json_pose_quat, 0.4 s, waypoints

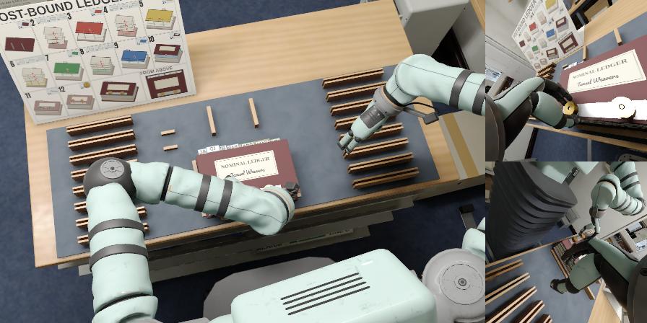R 378 -245 160, 0 0 -100, -35 94 0, 40, tips 12 13 104, 20 65 105, 5 65 105. L 328 41 98, 0 0 -100, -79 -61 0, 29, tips 13 -18 105, 21 -60 105, 5 -60 105. Base. Camera 57 90 1132, 32 -8 -95, -21 -98 1
{"right": {"position": [0.378, -0.245, 0.160], "rotation": [0.002, 0.179, -0.984, -0.002], "gripper": 0.040, "thumb": [0.012, 0.013, 0.104], "index": [0.020, 0.065, 0.105], "middle": [0.005, 0.065, 0.105]}, "left": {"position": [0.328, 0.041, 0.098], "rotation": [0.002, -0.897, 0.442, -0.002], "gripper": 0.029, "thumb": [0.013, -0.018, 0.105], "index": [0.021, -0.060, 0.105], "middle": [0.005, -0.060, 0.105]}, "base": [0.000, 0.000, 0.000]}

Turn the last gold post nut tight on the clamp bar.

{"right": {"rotation": [0.001, 0.181, -0.983, -0.002], "thumb": [0.013, 0.012, 0.104], "index": [0.021, 0.066, 0.105]}, "left": {"position": [0.328, 0.041, 0.100], "rotation": [0.002, -0.905, 0.426, -0.001], "gripper": 0.032, "thumb": [0.013, -0.016, 0.104], "index": [0.021, -0.061, 0.105], "middle": [0.005, -0.061, 0.105]}, "base": [0.000, 0.001, -0.001]}
